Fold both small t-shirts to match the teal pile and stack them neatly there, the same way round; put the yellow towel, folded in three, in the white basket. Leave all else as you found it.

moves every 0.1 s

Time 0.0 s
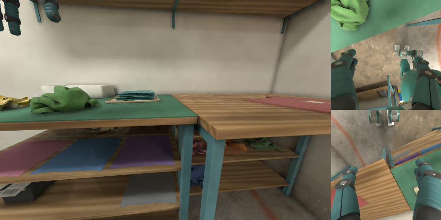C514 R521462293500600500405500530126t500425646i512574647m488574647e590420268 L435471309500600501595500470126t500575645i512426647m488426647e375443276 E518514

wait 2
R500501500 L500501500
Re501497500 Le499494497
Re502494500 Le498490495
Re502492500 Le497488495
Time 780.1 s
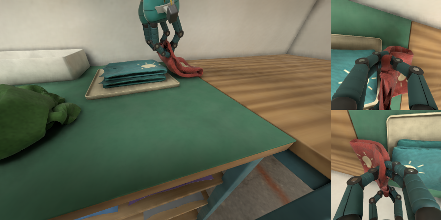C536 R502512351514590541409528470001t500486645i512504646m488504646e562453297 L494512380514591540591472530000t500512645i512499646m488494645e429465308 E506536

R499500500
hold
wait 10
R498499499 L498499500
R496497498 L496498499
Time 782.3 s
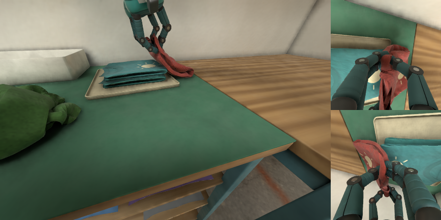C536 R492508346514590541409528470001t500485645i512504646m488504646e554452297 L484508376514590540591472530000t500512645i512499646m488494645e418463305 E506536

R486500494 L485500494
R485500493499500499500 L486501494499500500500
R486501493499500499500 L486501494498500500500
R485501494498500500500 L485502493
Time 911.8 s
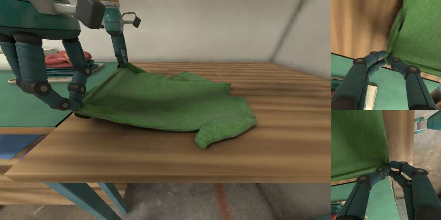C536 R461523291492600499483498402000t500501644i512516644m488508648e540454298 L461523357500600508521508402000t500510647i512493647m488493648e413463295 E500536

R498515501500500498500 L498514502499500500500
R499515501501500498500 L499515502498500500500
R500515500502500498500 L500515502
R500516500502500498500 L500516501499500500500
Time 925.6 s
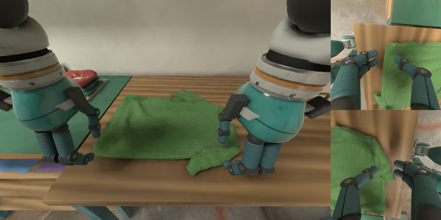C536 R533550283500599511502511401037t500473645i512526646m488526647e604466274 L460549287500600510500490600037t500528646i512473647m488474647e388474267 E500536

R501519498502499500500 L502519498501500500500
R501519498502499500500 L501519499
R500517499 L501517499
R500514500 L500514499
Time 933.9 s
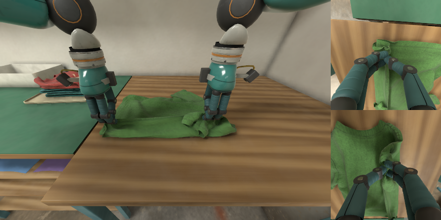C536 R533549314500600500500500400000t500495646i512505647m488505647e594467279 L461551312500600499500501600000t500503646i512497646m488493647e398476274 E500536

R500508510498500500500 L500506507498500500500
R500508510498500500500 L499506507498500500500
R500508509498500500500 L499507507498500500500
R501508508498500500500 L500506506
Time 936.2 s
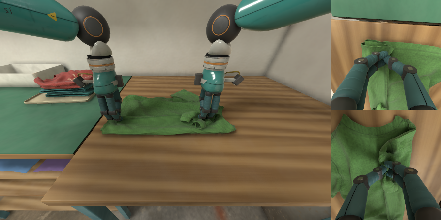C536 R533555323500600495500495400000t500495646i512505647m488505647e588473281 L461556321500600495500505600000t500503646i512497646m488493647e405480277 E500536

L500500504
R500500501
L499500501
hold
hold
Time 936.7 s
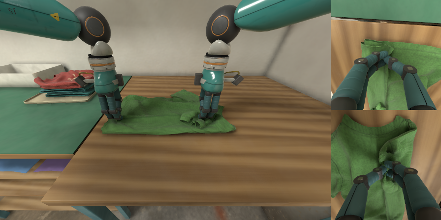C536 R533555323500600495500495400000t500495646i512505647m488505647e588473281 L461556322500600495500505600000t500503646i512497646m488493647e406480277 E500536

R500500501i500479488 L500500502
R500500503t500522486i500484491m500484491 L500500503t500479486i500513492m500518491
R500500503t500503495i500501497m500500496 L500500503t500499495i500497498m500501497
R500500503t500484499i500516499m500516499 L500500503t500518499i500482500m500486499
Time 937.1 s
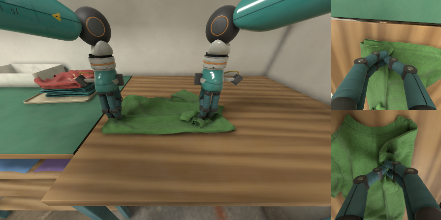C536 R533555324500600495500495400000t500495645i512505646m488506647e587473282 L461556323500600495500505600000t500504645i512497645m488493647e406480277 E500536

R500499503t500479500i500520500m500520500 L500499503t500523500i500478501m500482500
R500499503t500478501i500521501m500520501 L500499503t500524501i500477502m500481501
R500500503t500489501i500511501m500510501 L500500503t500511501i500489501m500490501
R500500503t500497500i500504500m500503500 L501500503t500503500
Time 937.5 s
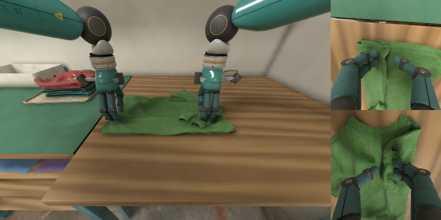C536 R533555325500600495500495400035t500473645i512525646m488525646e587473282 L461556324500600495500505600036t500528645i512474646m488475647e407480278 E500536

R500500503 L501500503i500501500
R500499503i500499500 L500500503
R500499503 L499500503t500499500
R500499503 L499499503
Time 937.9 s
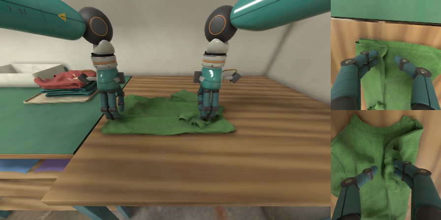C536 R533555327500600495500495400035t500474645i512525646m488526646e586473282 L461556326500600495500505600035t500527645i512475646m488474647e408480278 E500536

R500500502
hold
hold
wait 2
R500494501 L500495500
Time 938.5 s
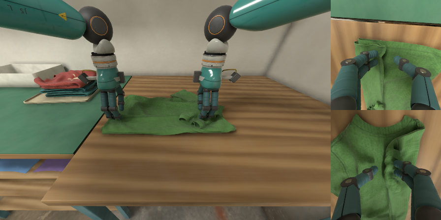C536 R533555327500600495500495400035t500474645i512525646m488526646e585473282 L461556326500600495500505600035t500526645i512475646m488474647e408480278 E500536

R500488502 L500489501
R500482504e500487501 L500482503
R501479504 L500478503500501500500
R502477502501503500500 L500476504501505500500
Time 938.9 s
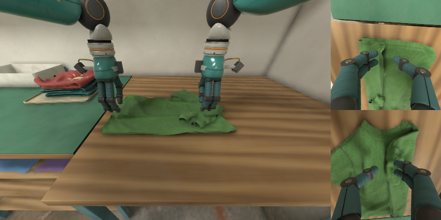C536 R533547328500600496499496400035t500474645i512525646m488526646e586469282 L461548327500600495501505600034t500526645i512475646m488474647e407476279 E500536

R503477500502506499500 L498477505502509500500
R509479499503509498500 L495478505503513500500
R515481499504511498500 L492480505503516500500
R522484499504511498500 L489481505504517500500
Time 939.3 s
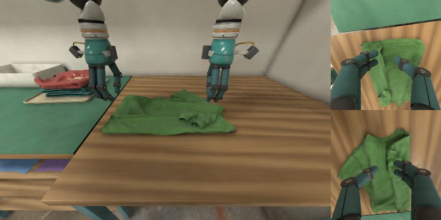C536 R538538328502600501485501401035t500474645i512525646m488526646e591463281 L458539330500600500522500598034t500526645i512475646m488474647e405471278 E500536

R526485499504511498500 L487482505504517500500
R528487498504512498500 L486485505504517500500
R528488498504512497500e519486489 L485488506504517500500
R526491499504512497500e516487490 L485490506503517500500
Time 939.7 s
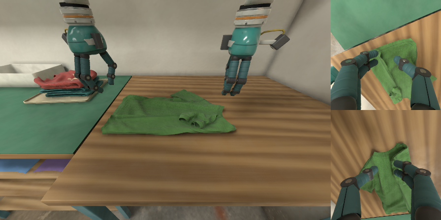C536 R550532328506600506469508405035t500474645i512525646m488526646e599458276 L452532332500600506545495589034t500526645i512475646m488474647e400467276 E500536

R524492500503512498500 L486492506502518500500
R525493501503513499500 L486493507502518500500
R525493501503514498500 L486493507502517500500
R525494502503514498500 L486493506502517500500
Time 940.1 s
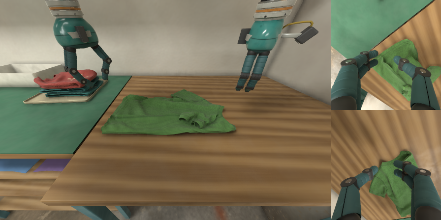C536 R560529328510599509451513414035t500474645i512525646m488526646e606455272 L446529335502600508567492574034t500526645i512475646m488474647e396465273 E500536

R524494502502514499500 L487494506502518500500
R525495503502514499500 L485495507501518500500
R526495503502514498500 L485496507501518500500
R526496504503514498500 L485496507501517500500
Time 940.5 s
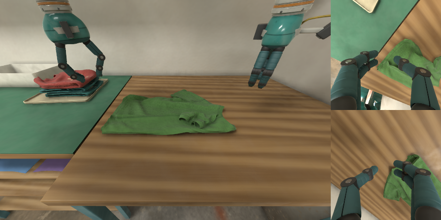C536 R571527329514599510435517426035t500474645i512525646m488526646e610453268 L440527338504599510584491554034t500526645i512475646m488474647e394465271 E500536

R527496505503514498500 L485496507502517499500
R527497505503514498500e506495493 L484497507502518499500e495496496
R527497504502514498500 L484498507501518500500
R524497505502512499500 L485497507501516500500
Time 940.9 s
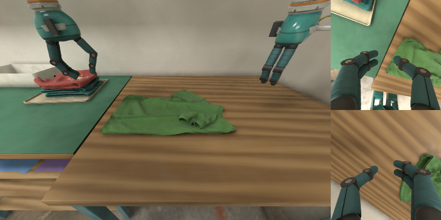C536 R583526331519598511421521442035t500474645i512525646m488526646e613452265 L433526341508599510595490530034t500526645i512475646m488474647e392464270 E500536

R521500504502510499500 L488500505501513500500
R515500503502508499500 L491500504501509500500
R511499502501506499500 L493499503501507500500
R506500501
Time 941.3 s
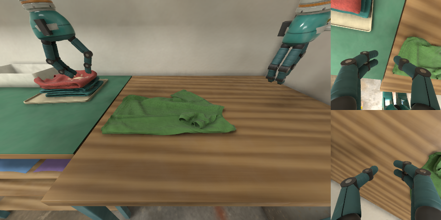C536 R589526333521597510416523451035t500474645i512525646m488526646e615452264 L429526342509599510598489517034t500526645i512475646m488474647e391464269 E500536

L499500501
hold
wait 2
R500500498 B501499501
R501500495500501500500 L502500499500501500500 B503498503
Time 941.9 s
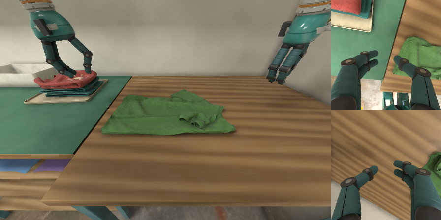C536 R589526332521597510416523451035t500474645i512525646m488526646e615452264 L429526343509599510598489517034t500526645i512475646m488474647e391464269 E500536

R502500492 L503500499500502500500 B504496506
R503501490500502500500 L503500499500502500500 B506494509
R503500487500502500500 L504500498500502500500 B507493511
R503500484500503500500 L505500498500502500500 B509492512
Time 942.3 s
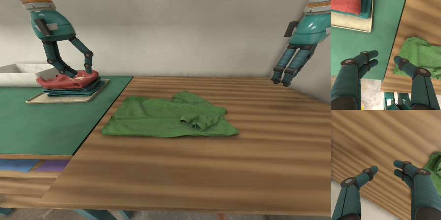C536 R590526328521597510415523453035t500474645i512525646m488526646e617452261 L431526342509599510598489514034t500526645i512475646m488474647e391464269 E500536

R503500481500503500500 L505500497500503500500 B510491514
R503501480500503500500 L505500497500503500500 B511490515
R504501479500503501500 L505500497500503500500 B511490516
R503500479500503501500 L506500497500503500500 B511489516
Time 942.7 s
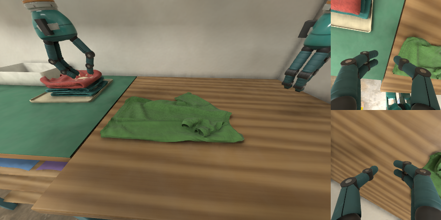C536 R592526319521597509413523457035t500474645i512525646m488526646e622450255 L433526340510599510599489510034t500526645i512475646m488474647e391464269 E500536

R502499479499503500500e508493488 L505500496500503500500 B511489517
R502499479499503500500 L505500496500504500500 B511490516
R502500480500504500500 L504500497 B511490515
R501499482500503500500 L504499498500503500500 B510491514
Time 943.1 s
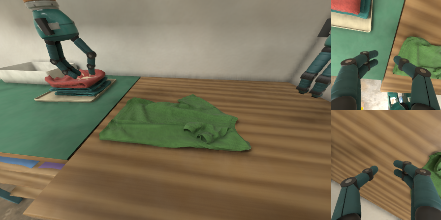C536 R593525310522597508411523462035t500474645i512525646m488526646e626448250 L435525339510599510599489505034t500526645i512475646m488474647e390464269 E500536

R501500484500502500500 L504500497 B509492513
R501500486500502500500 L504500497499502500500 B507493511
R500500488499502500500 L502500498500502500500 B506494509
R501500491 L502500498 B504496506
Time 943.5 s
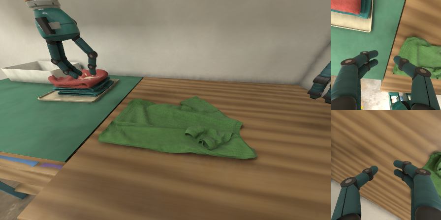C536 R593525304522597507409523464035t500474645i512525646m488526646e628447246 L437525338510599509599489502034t500526645i512475646m488474647e391464269 E500536

R500500495500501500500 L501500499500501500500 B503498503
hold
L499500500
R500500500
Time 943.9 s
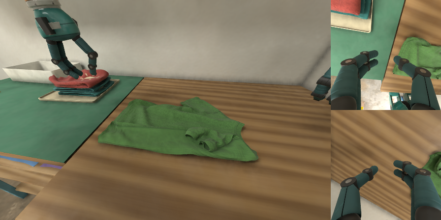C536 R593525303522597507409523465035t500474645i512525646m488526646e628447246 L437525338510599509599489501034t500526645i512475646m488474647e391464269 E500536

hold
hold
hold
R500499500 L500499500
R500498500 L500498500
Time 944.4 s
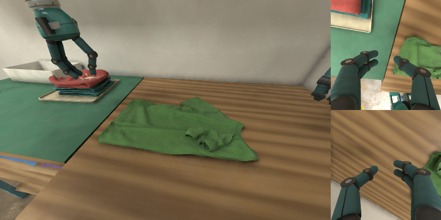C536 R593525303522597507409523465035t500474645i512525646m488526646e628447246 L437525338510599509599489501034t500526645i512475646m488474647e391464269 E500536

R500498500e503503500 L500497500e495502502
R500499500e505507500 L500498500e492505504
R500500500500500500500e506511501 L500501500500500500500e490510506
Re506511498 Le490508505
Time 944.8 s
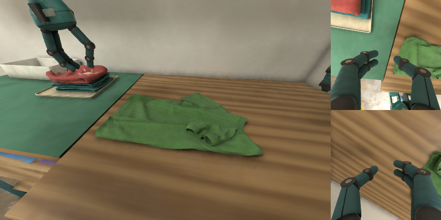C536 R593519303522597507409523465035t500474645i512525646m488526646e630443246 L437518338511599509599489501034t500526645i512475646m488474647e388459271 E500536

Re505515499 Le492512505
Re505516499 Le493513505
Re504517499 L500498500e494513505
R500500500e503519500 Le495515506
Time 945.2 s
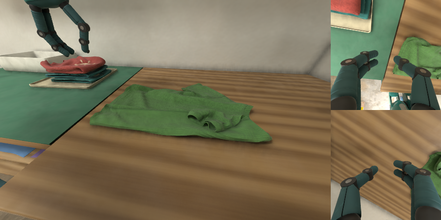C536 R593508304522597507409523465035t500474645i512525646m488526646e632439247 L437508339511599509599489501034t500526645i512475646m488474647e385454274 E500536

R500499501e503520500 Le496516506
Re502519500 L500499500e498516505
R500500500e501516501 Le499513504
Re500513501 L500501500e500510504
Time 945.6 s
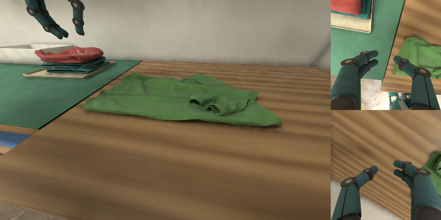C536 R593498305522597508409523465035t500474645i512525646m488526646e633437248 L437497340511599510599489501034t500526645i512475646m488474647e383451277 E500536

R500502500 L500502500e499508502
L500502500499500500500e501505503
hold
L500502500
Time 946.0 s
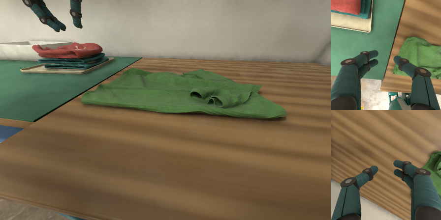C536 R593495306522597508409523465035t500474645i512525646m488526646e633437248 L437494341511599509599489501034t500526645i512475646m488474647e383450278 E500536

hold
hold
hold
R496501500500501500500t500494500i500506500m500505500 L502501501500502500500t500501500i500499500
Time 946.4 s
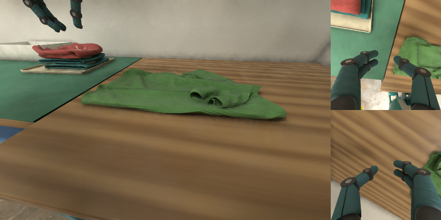C536 R593495306522597507409523465035t500474645i512525646m488526646e633437248 L437495341511599509599489501034t500526645i512475646m488474647e383450278 E500536

R492502499500503501500 L504501502501505501500
R488503499501504501500m500505500 L506502504501509501500
R484504499501506502500 L507503505501512502500
R480504499501507502500 L509503505501515502500
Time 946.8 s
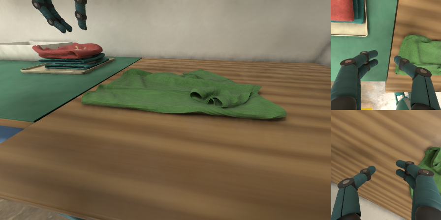C536 R587496305520598507406522473046t500468645i512531646m488531647e632437251 L439495342510599509599492486036t500527645i512474646m488474647e385451281 E500536

R477504498501508503500 L511504506501517502500
R476505498502509503500 L512504507502517502500
R476506497502509503500 L512504506502517502500
R477506497502509503500 L512505505502518502500
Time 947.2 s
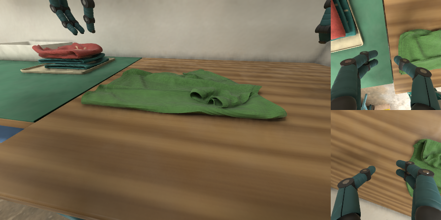C536 R577498304518598507403518485046t500468645i512531646m488531647e629438258 L444497345509599509592495461036t500527645i512474646m488474647e389452284 E500536

R477505497501508503500 L512505505502518503500
R477505498501508503500 L512505506502518503500
R477505498502509503500 L512505506501518502500
R477505498502509503500e490499515 L512506505501517502500
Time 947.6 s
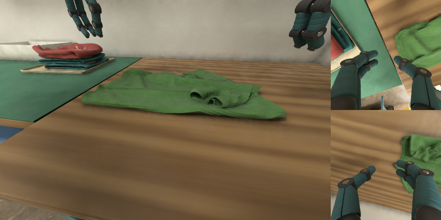C536 R567500303514599508401515499046t500468645i512531646m488531647e626439265 L450499347507599509578499438036t500527645i512474646m488474647e394453288 E500536

R477505497502508503500 L512506504502517502500
R478506497501508503500 L512506504502518502500
R478506497501509503500 L512505504501518502500
R478506498501509503500 L512506504499517502500
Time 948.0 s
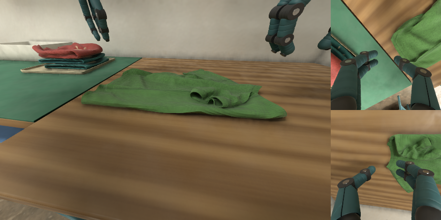C536 R557503302511599508401510512046t500468645i512531646m488531647e621440271 L455501349506599509559503420036t500527645i512474646m488474647e398455291 E500536

R479506498501508503500 L512506503499517502500
R479506497501508503500 L512507503499518502500
R479506497501509503500 L512507503499518502500
R479506497501509503500 L512508503499517502500
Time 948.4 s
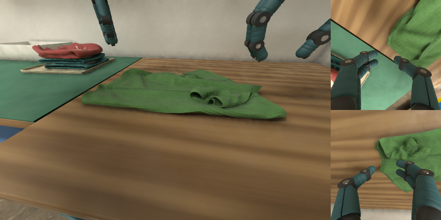C536 R548505301508599508403506524046t500468645i512531646m488531647e616441278 L460504350505600505536503407036t500527645i512474646m488474647e403456294 E500536

R479506497501509503500 L512508503499517502500
R479506497501508503500 L512508503499517502500
R480507497501508503500e487501512 L512508503499518502500
R480507497501509503500 L513509503499518502500
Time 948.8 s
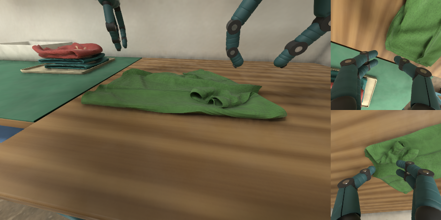C536 R539508300505599509407502537046t500468645i512531646m488531647e610443284 L465508351503600502511502401036t500527645i512474646m488474647e409458297 E500536

R480506497501509503500 L513509502499517502500
R483506497501508503500 L511509502499515502500
R486505497501506503500 L509507501499513502500
R489504498500504502500 L507505501499510501500
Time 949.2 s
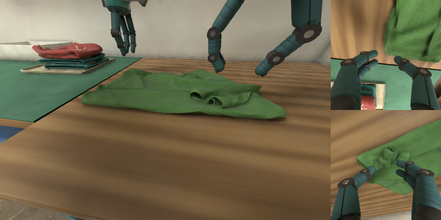C536 R532510298502600510411497546046t500468645i512531646m488531647e605444288 L470511352500600500489500401036t500527645i512474646m488474647e415459300 E500536

R492503499500503501500 L505504500499507501500
R496501499
L501501500500501500500
R500500500
hold
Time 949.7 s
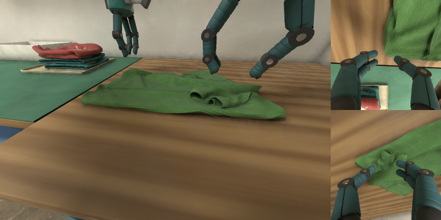C536 R530511298502600510412497548046t500468645i512531646m488531647e603445290 L471512352500600500484500401036t500527645i512474646m488474647e417459300 E500536

hold
hold
R501499505500503500500t500505500i500495500m500495500
R501498511500506501500
R502497517500509501500
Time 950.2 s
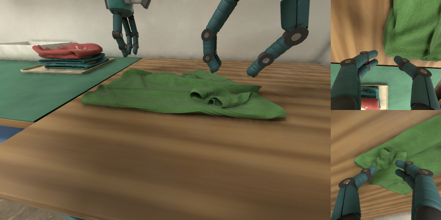C536 R531510300502600510415497552040t500471645i512528646m488528647e604445289 L471512352500600500485500401036t500527645i512474646m488474647e417459300 E500536

R503497522501512501500t500506499i500496499m500495499
R503497527501515501500t500501500i500500501m500499500
R504497531501517502500i500500501
R504498533500517502500i500501501e496499502
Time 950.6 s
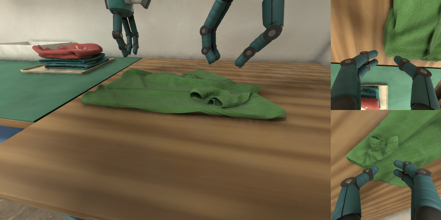C536 R532509311502600510427495569035t500474645i512526647m488525646e604445289 L471512352500600500485500401036t500527645i512474646m488474647e417459300 E500536

R504498534500518502500
R503499533501518502500
R504500533501518501500
R504500533501518501500
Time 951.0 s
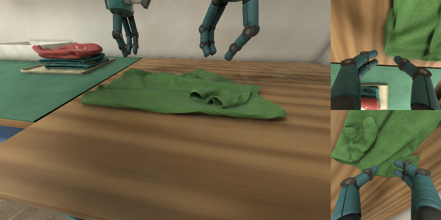C536 R534508326502600509448493585035t500473645i512526647m488525646e601446291 L471512352500600500485500401036t500527645i512474646m488474647e417459300 E500536

R504500532500518501500
R504502532499518501500
R503504532499518502500
R503505532499517502500e487503507
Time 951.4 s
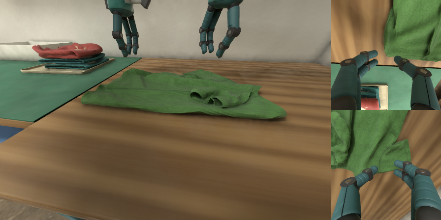C536 R535509340502600507473494596035t500473645i512526647m488525646e596448294 L471512352500600500485500401036t500527645i512474646m488474647e417459300 E500536

R504506532499517501500
R504507532499518501500
R503509531499518501500
R503507528500515501500
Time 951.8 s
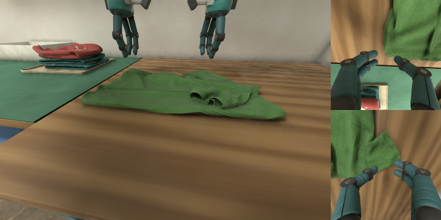C536 R537512353501600504499496600035t500473645i512526647m488525646e589451298 L471512352500600500485500401036t500527645i512474646m488474647e417460300 E500536

R503507523500513501500
R502505517500510501500
R501504512500507500500
R500502507500504500500
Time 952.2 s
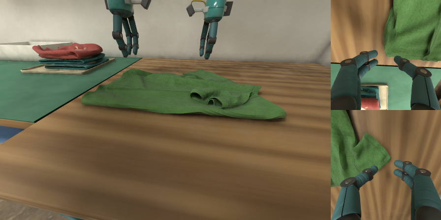C536 R538515361501600503515497599035t500473645i512526647m488525646e583453300 L471512352500600500485500401036t500527645i512474646m488474647e417460300 E500536

hold
hold
hold
R500501501t500499500i500501499m500502500 L500502501t500501500i500499500m500499500
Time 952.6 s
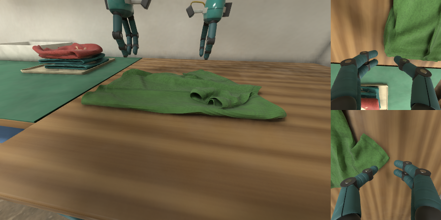C536 R538515362501600503516497599035t500473645i512526647m488525646e582454300 L471512352500600500485500401036t500527645i512474646m488474647e417460300 E500536

R499503502498500500500 L500505502499500500500
R499506502497500500500 L501509503497500501500
R498508503497500501500t500499500 L501511504497500501500m500499500
R498510504496500501500 L502513505496500500500
